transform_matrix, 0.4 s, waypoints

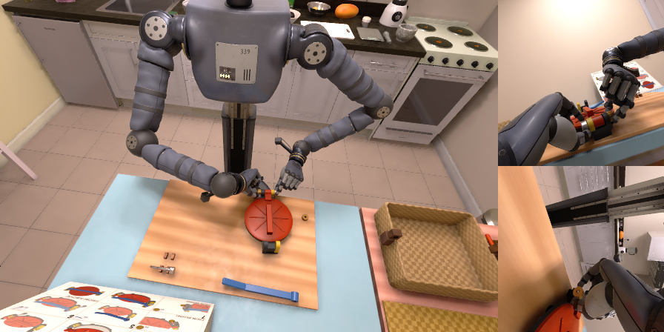R 331 101 45, 3 64 -77, -100 -5 -8, 9, tips 14 29 124, 16 63 125, 7 44 64, -9 41 58, -21 41 52. L 322 173 45, 67 -47 -57, -66 -4 -75, 8, tips 16 -31 124, 15 -64 125, 7 -44 67, -10 -40 59, -22 -40 53. Camera 811 55 770, -64 1 -77, -5 100 5
right matrix: 0.091 -0.995 0.027 0.331 -0.766 -0.053 0.641 0.101 -0.637 -0.079 -0.767 0.045; gripper: 0.009; thumb: 0.014 0.029 0.124; index: 0.016 0.063 0.125; middle: 0.007 0.044 0.064; ring: -0.009 0.041 0.058; little: -0.021 0.041 0.052
left matrix: -0.326 -0.663 0.674 0.322 -0.884 -0.038 -0.465 0.173 0.334 -0.748 -0.574 0.045; gripper: 0.008; thumb: 0.016 -0.031 0.124; index: 0.015 -0.064 0.125; middle: 0.007 -0.044 0.067; ring: -0.010 -0.040 0.059; little: -0.022 -0.040 0.053

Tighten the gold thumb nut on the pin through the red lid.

right matrix: 0.482 -0.720 0.500 0.327 -0.746 -0.037 0.665 0.100 -0.460 -0.693 -0.555 0.043; thumb: 0.015 0.031 0.124; index: 0.015 0.064 0.125; middle: 0.006 0.044 0.074; ring: -0.010 0.040 0.066; little: -0.021 0.039 0.060
left matrix: -0.108 -0.948 0.300 0.326 -0.875 -0.053 -0.481 0.173 0.472 -0.314 -0.824 0.046; gripper: 0.007; thumb: 0.015 -0.033 0.124; index: 0.015 -0.062 0.125; middle: 0.006 -0.044 0.074; ring: -0.010 -0.040 0.066; little: -0.021 -0.039 0.059
